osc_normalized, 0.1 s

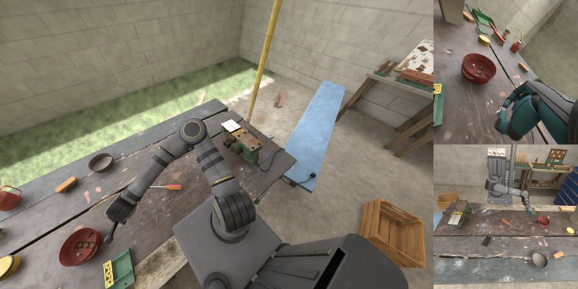R 336 343 911, -10 10 -99, 86 51 -4, 2, tips 15 27 90, 15 47 92, 6 37 56. Base. Head -38 52. Camera -1 112 1558, 49 -39 -78, -62 -78 0

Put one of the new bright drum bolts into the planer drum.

[0.071, -0.068, 0.013, 0.005, 0.005, -0.027, 0.99, 0.000, 0.000, 0.000, 0.000, 0.000, 0.000, 0.000, 0.000, 0.000, 0.000, 0.000, 0.000, 0.000, 0.000]
